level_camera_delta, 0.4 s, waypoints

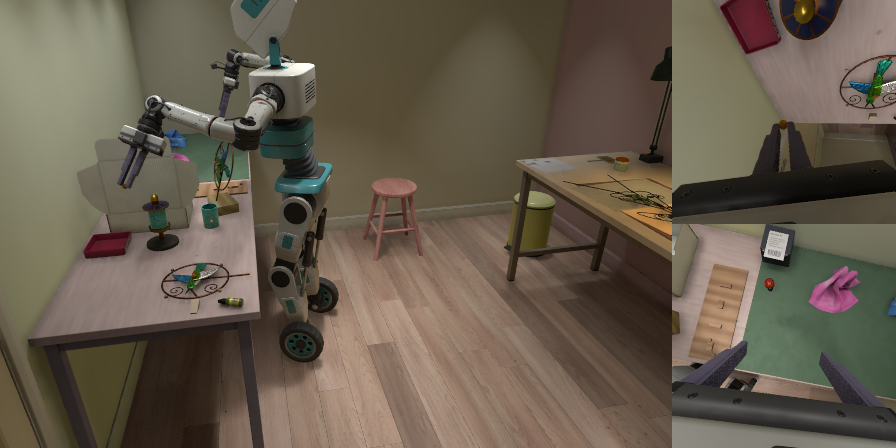R -554 507 2306, -33 94 -8, -24 0 97, 128. L -652 515 1379, -34 77 -54, 93 36 -7, 13. Base. Camera 1579, -1 43 90, 100 2 0

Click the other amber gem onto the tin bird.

R500500500 L605603443513481469487 B500500500
